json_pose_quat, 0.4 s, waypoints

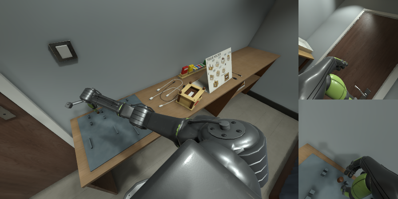R 676 -68 72, -1 -1 -100, 99 -13 -1, 27, tips 15 26 124, 24 68 125, 6 68 126, -10 40 66, -21 39 59. L 256 440 386, 90 -44 0, -42 -85 -32, 96, tips 15 12 123, 21 -106 124, 4 -106 125, -13 -107 122, -28 -104 102. Base. Head -40 45. Camera 84 -49 633, 54 -45 -71, -64 -77 0
{"right": {"position": [0.676, -0.068, 0.072], "rotation": [0.000, 0.751, 0.660, -0.007], "gripper": 0.027, "thumb": [0.015, 0.026, 0.124], "index": [0.024, 0.068, 0.125], "middle": [0.006, 0.068, 0.126], "ring": [-0.010, 0.040, 0.066], "little": [-0.021, 0.039, 0.059]}, "left": {"position": [0.256, 0.440, 0.386], "rotation": [0.044, 0.653, -0.271, 0.706], "gripper": 0.096, "thumb": [0.015, 0.012, 0.123], "index": [0.021, -0.106, 0.124], "middle": [0.004, -0.106, 0.125], "ring": [-0.013, -0.107, 0.122], "little": [-0.028, -0.104, 0.102]}, "base": [0.000, 0.000, 0.000], "head": [-0.699, 0.792]}

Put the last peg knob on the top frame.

{"right": {"position": [0.677, -0.068, 0.066], "rotation": [0.000, 0.751, 0.660, -0.006], "index": [0.024, 0.067, 0.126]}, "left": {"position": [0.256, 0.438, 0.387], "rotation": [0.044, 0.653, -0.272, 0.706]}, "head": [-0.697, 0.792]}
